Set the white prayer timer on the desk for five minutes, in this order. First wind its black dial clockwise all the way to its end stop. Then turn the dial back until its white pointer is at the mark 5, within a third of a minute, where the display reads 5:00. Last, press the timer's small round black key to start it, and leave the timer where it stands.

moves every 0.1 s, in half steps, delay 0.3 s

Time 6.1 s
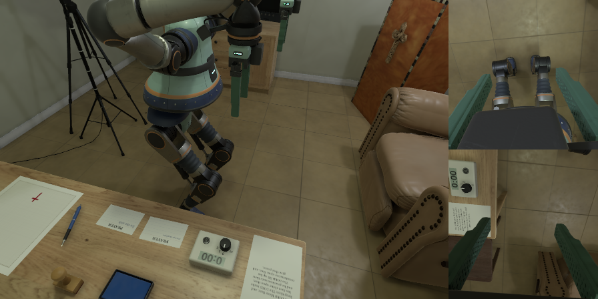C542 R509575374501600500529500596080e441532385 L549571468499600500472500404080e534525536

hold
R500506491500504500500
R497518477500510500500
R492534457500516500500
R490548443500524500500
R489562430500532500500
R488576416500536500500
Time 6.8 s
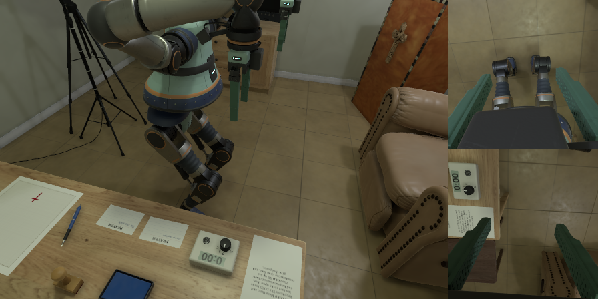C542 R509576372501600500532500595080e440533384 L549571468499600500472500404080e534525536

R485586413500538500500
R485592415500542500500
R488596423498542499500
R488600427497540501500
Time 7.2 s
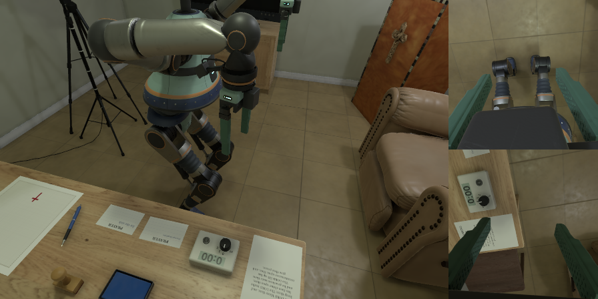C542 R506592355500600501555499584080e440540381 L549571468499600500472500404080e534525536

R490606432497540501500
R491612440500542500500
R493606451500538500500
R495596461498534499500
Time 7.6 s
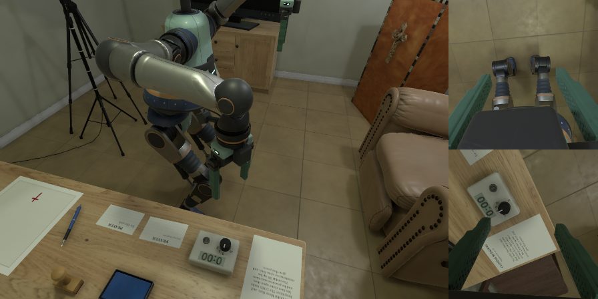C542 R503610340500600500575500566080e442548377 L549571468499600500472500404080e534525536

R499580473498528499500
R499566482498522499500
R500550489498518499500
R501536494499512497500
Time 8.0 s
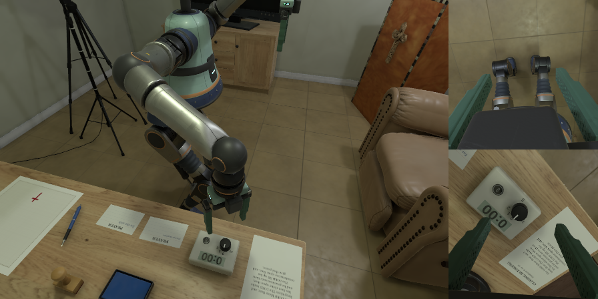C542 R501635328499600501592500539080e450555374 L549571468499600500472500404080e534525536

R502520496501506498500
R501508498500502500500
hold
hold
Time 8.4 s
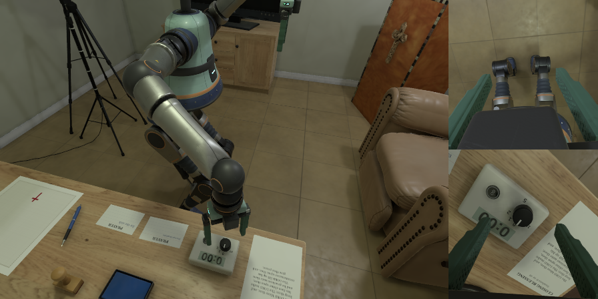C542 R501645326500600500596500528080e454559374 L549571468499600500472500404080e534525536

R500500500500500500484
R499508502
R499516502500500500474
R497526501
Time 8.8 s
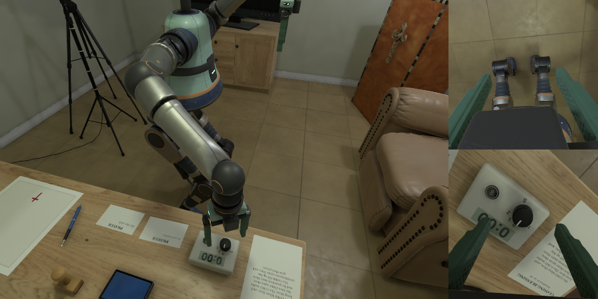C542 R501645326500600500596500528080e455559374 L549571468499600500472500404080e534525536

R498532499500500500485
R500528500
R502522501
R500516500
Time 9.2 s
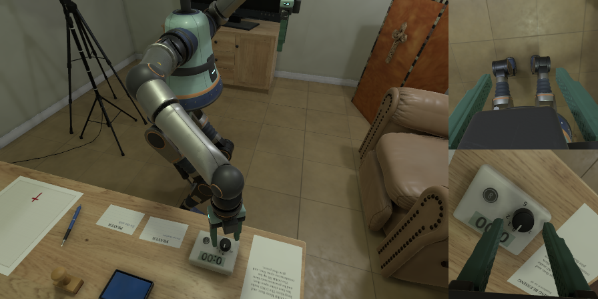C542 R501650326500600500596500528044e456561373 L549571468499600500472500404080e534525536

R500510500
R500504500
hold
R500500500500500500485
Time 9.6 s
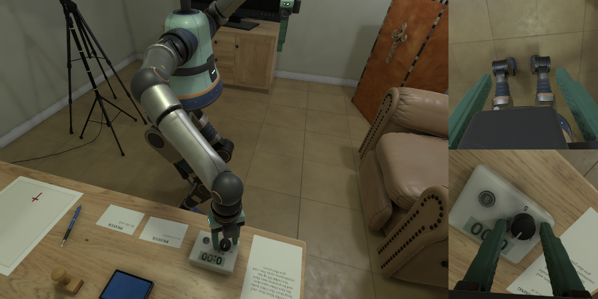C542 R501654326500600500596500528042e458563373 L549571468499600500472500404080e534525536

hold
hold
hold
R500500500500500500493
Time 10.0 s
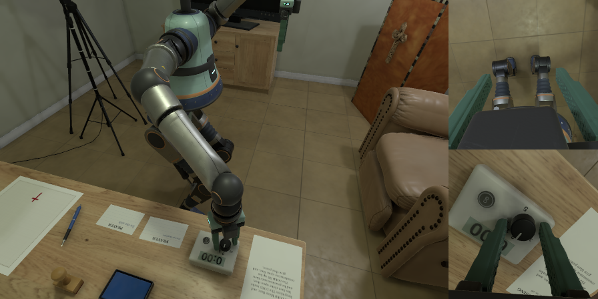C542 R501654326500600500596500528035e458563373 L549571468499600500472500404080e534525536

hold
R500500500500504500500
R500500500500518500500
R500500500500538500500
R500500500500560500500
R500500500500576500500
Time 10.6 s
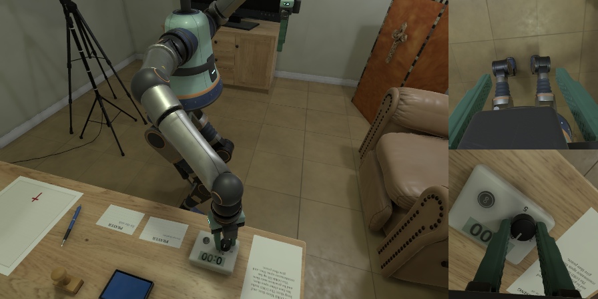C542 R501654326500600500596500527030e458563373 L549571468499600500472500404080e534525536

R500500500500592500500
R500500500500604500500
R500500500499610502500
R500500500499612502500
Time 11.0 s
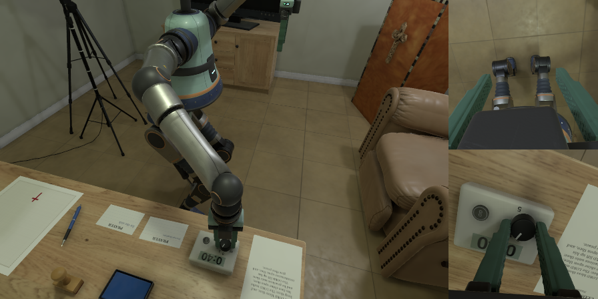C542 R501654326500600500599500486030e459562374 L549571468499600500472500404080e534525536

R498500499499610502500
R498500499500610500500
R498500499499610502500
R499502502499612502500
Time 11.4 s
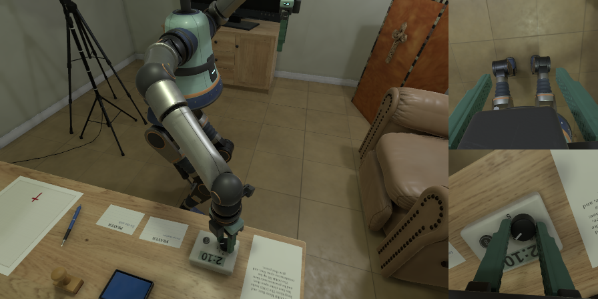C542 R501654326500600500559500419030e461560374 L549571468499600500472500404080e534525536

R499502502500612500500
R500502500500610500500
R500502500499610502500
R500502500499612502500
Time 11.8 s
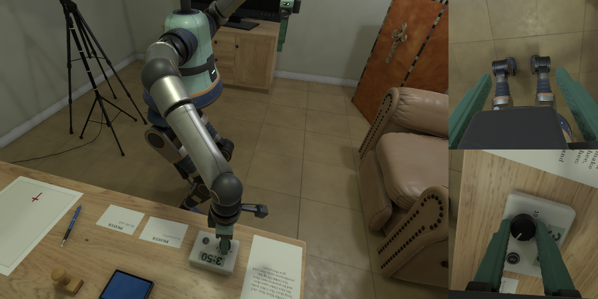C542 R501654326500600500481500402030e465558375 L549571468499600500472500404080e534525536

R500502500499610502500
R498502499499610502500
R498502499499612502500
R498502499499610502500
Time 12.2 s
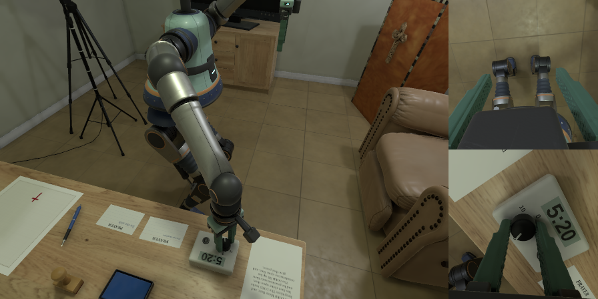C542 R501654326501600500415500448030e469556377 L549571468499600500472500404080e534525536

R498502499501610503500
R498502499501612503500
R500502500499612502500e515500505
R499502502499610502500e504500500
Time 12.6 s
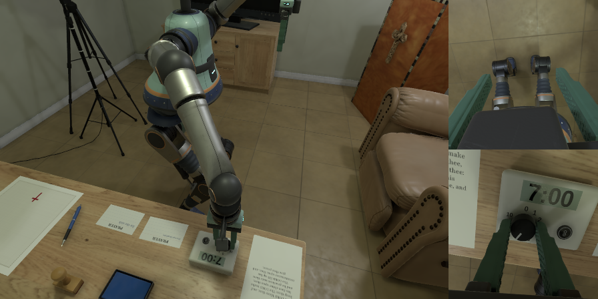C542 R501654326501600500404501527030e473554378 L549571468499600500472500404080e534525536

R499502502502600501500
R500502500502586501500e500504500
R500502500502572501500
R500502500502558501500e499502502
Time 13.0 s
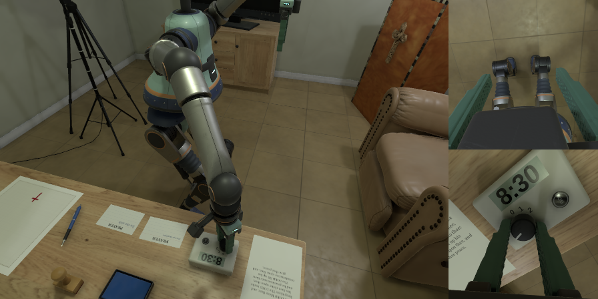C542 R501654326501600499455501589030e476554380 L549571468499600500472500404080e534525536

R499502502502544501500
R500502500502534501500
R500502500502522501500e497502501
R499502502500514500500
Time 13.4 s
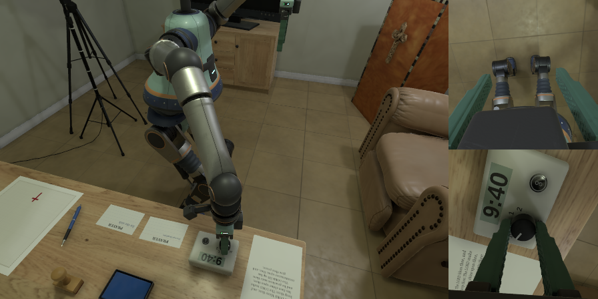C542 R501654326500600499508501600030e477554380 L549571468499600500472500404080e534525536

R499502502500508500500
hold
hold
R500502500500482500500
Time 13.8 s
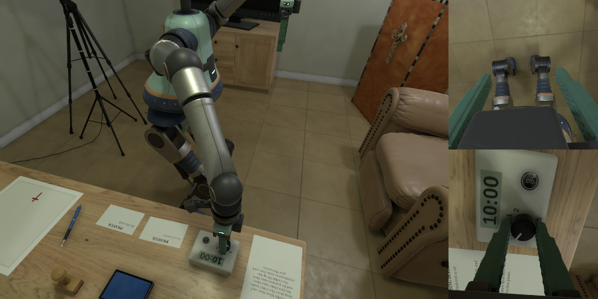C542 R501654326500600500527500596030e477554380 L549571468499600500472500404080e534525536

R500502500500460500500
R500502500500440500500
R500502500501424498500
R500502500503408499500
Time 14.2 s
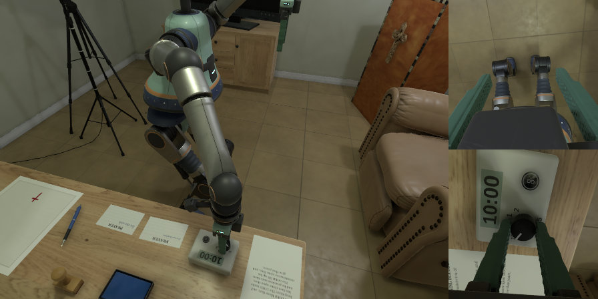C542 R501654326500600500524500597030e476554380 L549571468499600500472500404080e534525536

R500502500502396501500
R500502500502390501500
R502502501503390499500
R500502500501390498500
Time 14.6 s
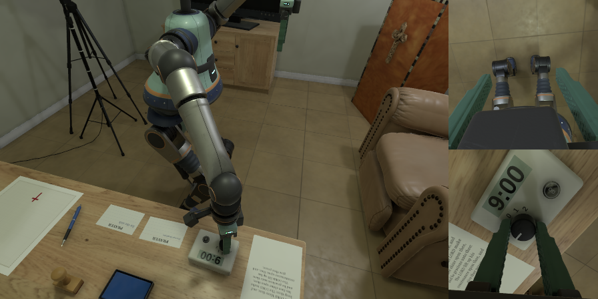C542 R501654326500600500470501595030e473555378 L549571468499600500472500404080e534525536

R500502500500390500500
R500502500500392500500
R500502500500394500500
R500502500500402500500
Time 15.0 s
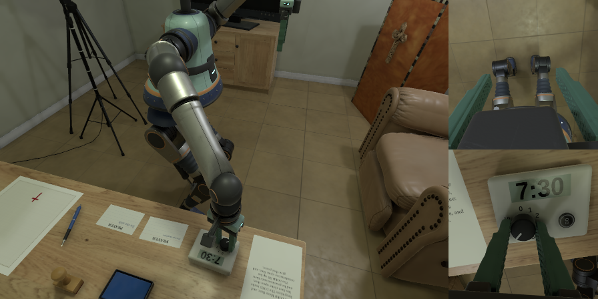C542 R501654326500600500415500553030e468556376 L549571468499600500472500404080e534525536

R500502500502414501500
R500500500502430501500
R500500500500448500500
R500500500500466500500
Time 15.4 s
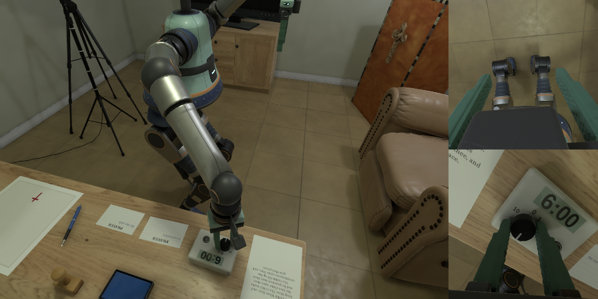C542 R501654326500600499405500469030e464558375 L549571468499600500472500404080e534525536

R500500500500480500500
R500500500500490500500
hold
hold
